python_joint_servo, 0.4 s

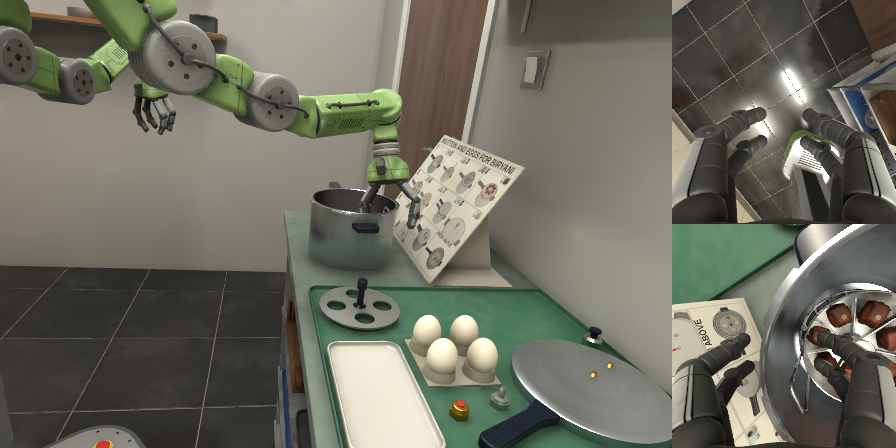R joints 6 39 20 36 121 119 13, 637 -334 95, -7 -31 -95, -49 84 -24, 74, tips 18 -45 146, 18 45 146, -18 45 147, -18 -45 146. L joints 33 -18 81 56 132 135 -154, 465 436 193, 19 7 -98, 33 -94 0, 40, tips 18 28 147, 18 -28 146, -18 -28 146, -18 28 146. Torso joints 787. Base. Camera -147 -869 409, 70 63 -33, 69 -72 10
right.servo_j([0.103, 0.679, 0.342, 0.636, 2.111, 2.085, 0.229])
right.gripper.move(0.074)
right.move_thumb(0.018, -0.045, 0.146)
right.move_index(0.018, 0.045, 0.146)
right.move_middle(-0.018, 0.045, 0.147)
right.move_ring(-0.018, -0.045, 0.146)
left.servo_j([0.584, -0.317, 1.407, 0.974, 2.307, 2.365, -2.681])
left.gripper.move(0.040)
left.move_thumb(0.018, 0.028, 0.147)
left.move_index(0.018, -0.028, 0.146)
left.move_middle(-0.018, -0.028, 0.146)
left.move_ring(-0.018, 0.028, 0.146)
torso.move(0.787)
base.move(0.000, 0.000, 0.000)

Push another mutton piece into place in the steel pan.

right.servo_j([0.170, 0.642, 0.366, 0.675, 2.126, 2.210, 0.373])
right.move_middle(-0.018, 0.046, 0.147)
right.move_ring(-0.018, -0.044, 0.146)
left.move_index(0.018, -0.028, 0.147)
left.move_middle(-0.018, -0.028, 0.147)
left.move_ring(-0.018, 0.028, 0.147)
